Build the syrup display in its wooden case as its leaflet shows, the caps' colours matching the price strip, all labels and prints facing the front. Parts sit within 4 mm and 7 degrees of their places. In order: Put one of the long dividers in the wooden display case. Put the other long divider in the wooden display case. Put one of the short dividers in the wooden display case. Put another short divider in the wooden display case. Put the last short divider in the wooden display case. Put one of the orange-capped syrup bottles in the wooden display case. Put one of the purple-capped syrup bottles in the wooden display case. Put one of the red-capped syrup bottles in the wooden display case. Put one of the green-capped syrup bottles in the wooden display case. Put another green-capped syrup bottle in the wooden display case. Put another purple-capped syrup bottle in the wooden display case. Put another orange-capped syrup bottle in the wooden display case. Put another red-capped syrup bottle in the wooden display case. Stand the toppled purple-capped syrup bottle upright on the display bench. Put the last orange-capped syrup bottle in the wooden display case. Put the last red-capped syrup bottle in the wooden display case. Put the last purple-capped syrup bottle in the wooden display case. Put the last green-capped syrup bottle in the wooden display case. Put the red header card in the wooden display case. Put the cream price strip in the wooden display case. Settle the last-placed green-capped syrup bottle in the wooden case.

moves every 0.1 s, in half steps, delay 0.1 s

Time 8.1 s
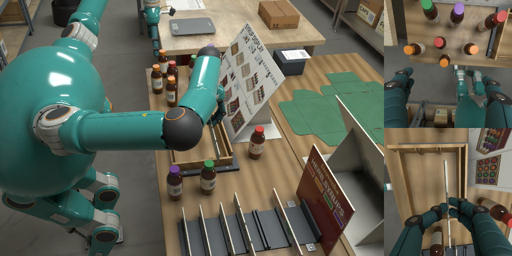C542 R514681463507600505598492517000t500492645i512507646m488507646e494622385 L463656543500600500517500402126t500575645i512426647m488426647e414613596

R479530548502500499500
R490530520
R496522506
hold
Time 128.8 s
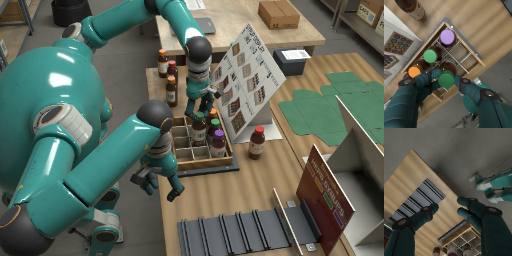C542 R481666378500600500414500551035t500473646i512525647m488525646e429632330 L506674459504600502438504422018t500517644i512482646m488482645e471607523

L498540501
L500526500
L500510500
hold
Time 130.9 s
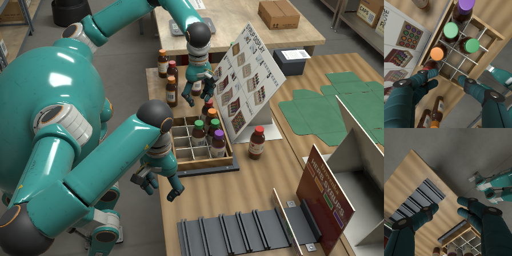C542 R481666378500600500414500551035t500473646i512525647m488525646e429632330 L506672482503600501419503441036t500527645i512474646m488474647e467607545

L501506606501536502500
L501506604499536503500
L499508604501536502500e460518574
L499510604501534502500e456516569
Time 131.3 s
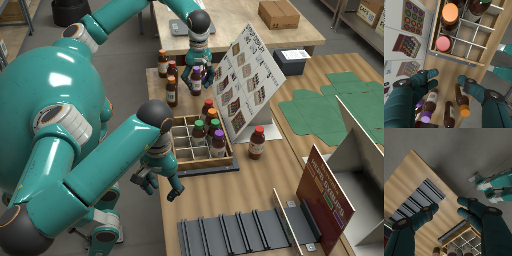C542 R481666378500600500414500551035t500473646i512525647m488525646e429632330 L505673505502600500406502465036t500527645i512474646m488473647e460611564

L500510602501534502500e456518562
L501508597501532502500e458518555
L501506574501526502500e467514539
L501502544500516500500
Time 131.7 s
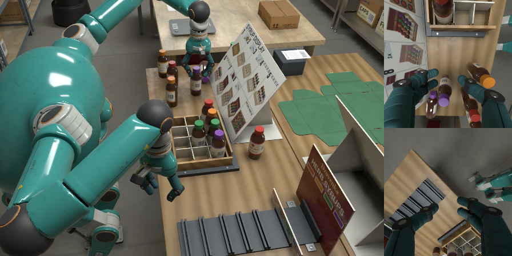C542 R481666378500600500414500551035t500473646i512525647m488525646e429631330 L505676527500600500401500490036t500527645i512474646m488473647e451615578

L499504522500508500500
L500500506
hold
hold
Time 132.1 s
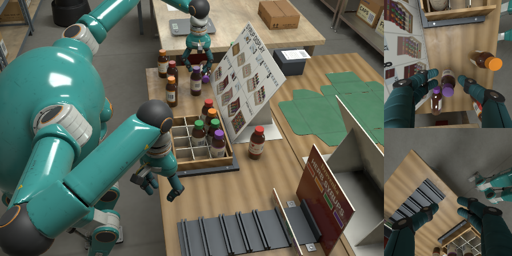C542 R481666378500600500414500551035t500473646i512525647m488525646e429632330 L504676533500600500400500498036t500527645i512474646m488473647e448616581

L499502515
L498508535
L494516555
L494522561
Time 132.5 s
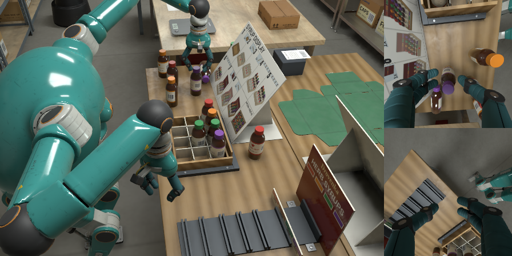C542 R481666378500600500414500551035t500473646i512525647m488525646e429632330 L504677536500600500400500498036t500527645i512474646m488473647e446617583

L496526542
L500524517t500496500i500503500m500505500
L499520504t500488500i500511500m500513500
L500514500i500511500
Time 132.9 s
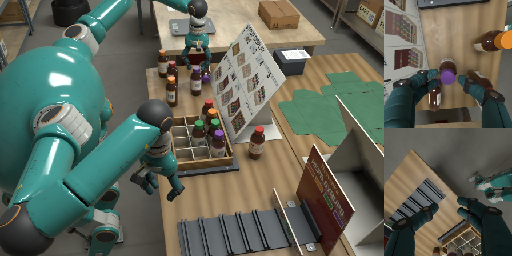C542 R481666378500600500414500551035t500473646i512525647m488525646e429632330 L503682545500600500400500498035t500526645i512475646m488474647e442620587

Lt500492498i500506499m500506498
Lt500483492i500512495m500511495
Lt500472484i500521490m500520490
Lt500471483i500523489m500522489
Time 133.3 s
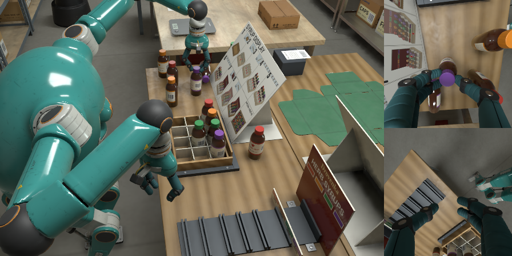C542 R481666378500600500414500551035t500473646i512525647m488525646e429632330 L503683545500600500400500498019t500518645i512481646m488483646e442621588

L500498500t500469483i500527489m500524489
L499484498
L499462492i500527489e499480492
L501436472i500527488e508468480
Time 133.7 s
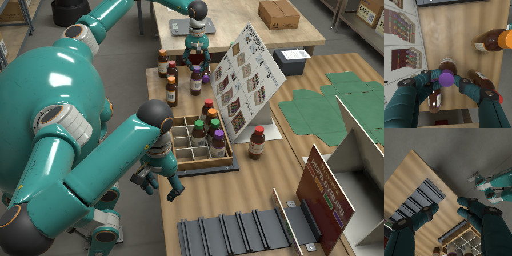C542 R481666378500600500414500551035t500473646i512525647m488525646e429632330 L503681545500600500400500498018t500517644i512481646m488484646e442619587

L502418451500498500500
L504418428
L503430414500498500500
L503436408501496502500
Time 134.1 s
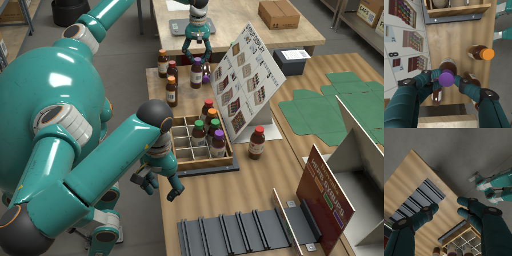C542 R481666378500600500414500551035t500473646i512525647m488525646e429632330 L504665533500600499400500497018t500517644i512481646m488484646e448612579

L503436406e537460436
L503436406500498500500e533458431
L501436408500496500500e530462430
L503440406e530466424
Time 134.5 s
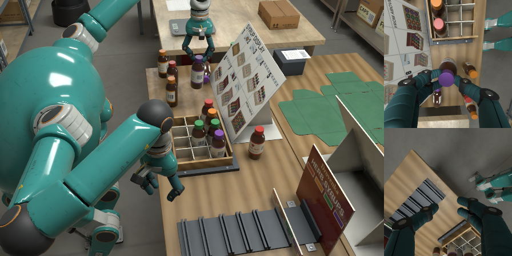C542 R481666378500600500414500551035t500473646i512525647m488525646e429631330 L505652513500600500400500494018t500517644i512481646m488484646e456604564

L504444403500498500500e527468416
L504458397500498500500e526476412
L504472392500496500500e525482408
L505488390499496498500e524488407
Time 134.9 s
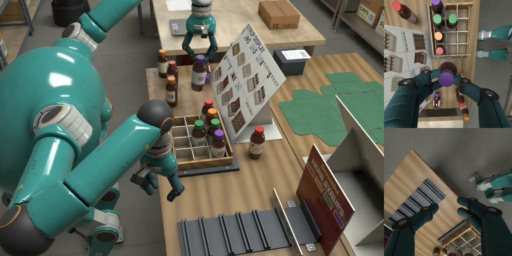C542 R481666378500600500414500551035t500473646i512525647m488525646e429632330 L506641491499600500400499492018t500517644i512481646m488484646e462598545

L505498390499496498500e520496406
L505502388500496500500t500471484i500528487e516500397
L503504389500496500500e511504394
L503508389e505512394
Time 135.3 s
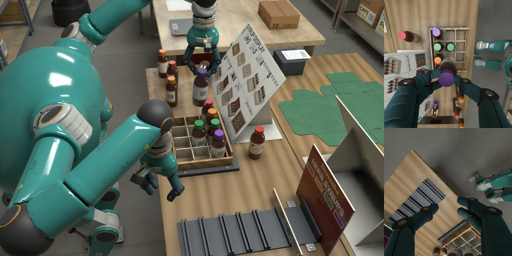C542 R481666378500600500414500551035t500473646i512525647m488525646e429631330 L507640470500600500401500489018t500517644i512481646m488484646e465598528

L503520395497498499500e504518397
L504550422498496501500
L504580452
L504594482
